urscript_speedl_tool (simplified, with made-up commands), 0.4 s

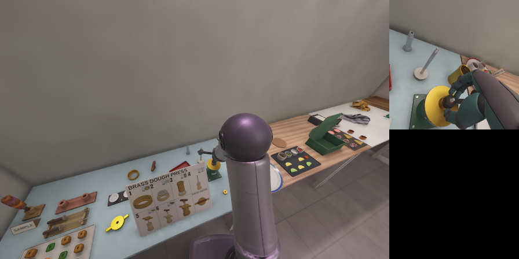R 128 676 511, 0 100 0, 14 0 99, 29, tips 15 24 124, 24 68 125, 6 68 126, -10 40 66, -22 40 59. Base. Camera 825, 0 63 77, 100 0 0

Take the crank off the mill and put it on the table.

speedl(in_tool([0.000, 0.000, 0.000, 0.00, 0.00, 0.00]), a=5)
rq_move(200)
set_thumb([-0.002, 0.010, 0.000])
set_index([0.000, -0.005, 0.000])
set_middle([0.000, 0.006, -0.002])
set_ring([0.000, 0.000, 0.000])
set_little([0.000, 0.000, 0.000])
set_base([0.000, 0.000, 0.000])
